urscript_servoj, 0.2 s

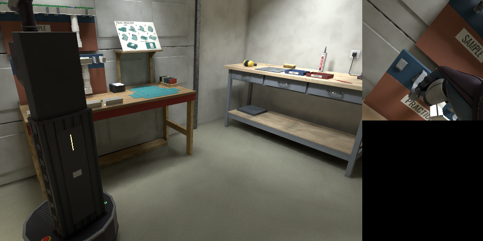R joints 86 28 -68 57 38 -62 47, 745 -219 1089, 31 -5 -95, 91 -26 32, 0, tips 13 33 104, 20 42 106, 5 43 105, -8 36 47, -19 35 43. Torso joints 671. Base. Camera -1227 487 1301, 57 -74 -36, -79 -62 1
servoj([1.4954, 0.4876, -1.1912, 0.9884, 0.6710, -1.0774, 0.8289])
rq_move(255)
set_thumb([0.013, 0.033, 0.104])
set_index([0.020, 0.042, 0.106])
set_middle([0.005, 0.043, 0.105])
set_ring([-0.008, 0.036, 0.047])
set_little([-0.019, 0.035, 0.043])
set_torso([0.671])
set_base([0.000, 0.000, 0.0000])

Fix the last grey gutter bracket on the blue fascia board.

servoj([1.4842, 0.5023, -1.2333, 1.0112, 0.6628, -1.0534, 0.8692])
set_thumb([0.022, 0.078, 0.069])
set_index([0.011, 0.014, 0.086])
set_middle([0.002, 0.018, 0.086])
set_ring([-0.008, 0.035, 0.048])
set_little([-0.018, 0.036, 0.043])
set_torso([0.673])
set_base([0.000, 0.000, -0.0001])
